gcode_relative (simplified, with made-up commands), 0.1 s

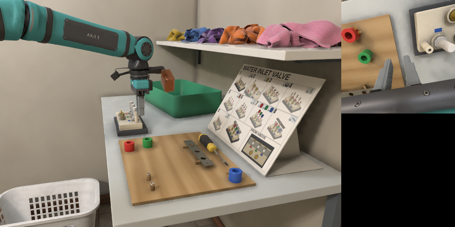R 755 160 111, 0 0 -100, 29 96 0, 22. Camera 323 -680 376, 54 80 -28, 83 -56 -1

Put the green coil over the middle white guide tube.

G91 G1 X-5.2 Y-20.3 Z-6.6 A0.1 B0.0 C0.5 S22.0
